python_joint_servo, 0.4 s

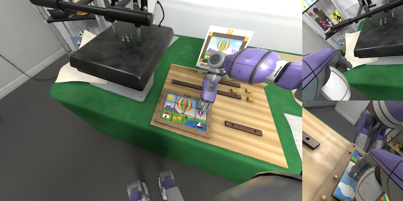R joints 82 67 -76 85 106 -95 -132, 361 -365 35, 0 -1 -100, -84 54 0, 49, tips 15 13 124, 24 77 125, 7 77 125, -10 43 55. L joints 108 66 -28 138 92 -115 63, 357 239 408, 0 0 -100, -100 0 0, 96, tips 15 12 123, 21 -106 124, 4 -106 125, -13 -107 122. Torso joints 419. Base. Head -16 57. Camera 158 -19 519, 53 -15 -84, -28 -96 0
right.servo_j([1.425, 1.165, -1.327, 1.486, 1.845, -1.653, -2.303])
right.gripper.move(0.049)
right.move_thumb(0.015, 0.013, 0.124)
right.move_index(0.024, 0.077, 0.125)
right.move_middle(0.007, 0.077, 0.125)
right.move_ring(-0.010, 0.043, 0.055)
left.servo_j([1.884, 1.150, -0.487, 2.404, 1.601, -2.007, 1.091])
left.gripper.move(0.096)
left.move_thumb(0.015, 0.012, 0.123)
left.move_index(0.021, -0.106, 0.124)
left.move_middle(0.004, -0.106, 0.125)
left.move_ring(-0.013, -0.107, 0.122)
torso.move(0.419)
base.move(0.000, 0.000, 0.000)
head.move(-0.281, 0.993)

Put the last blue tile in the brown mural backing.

right.servo_j([1.430, 1.184, -1.319, 1.507, 1.852, -1.664, -2.297])
right.gripper.move(0.059)
right.move_thumb(0.015, 0.008, 0.124)
right.move_index(0.024, 0.084, 0.125)
right.move_middle(0.007, 0.084, 0.125)
right.move_ring(-0.010, 0.042, 0.059)
